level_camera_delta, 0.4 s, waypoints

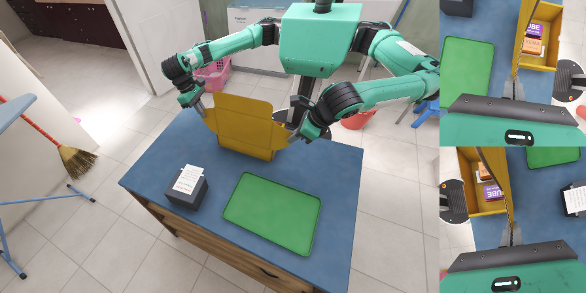R -130 528 612, 32 93 -16, -44 0 -90, 2. L 177 531 451, -41 88 22, 47 0 88, 2. Base. Camera 1508, -10 77 64, 99 12 0

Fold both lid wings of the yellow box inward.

R501500502500504500501 L501500502501496500501 B500500500
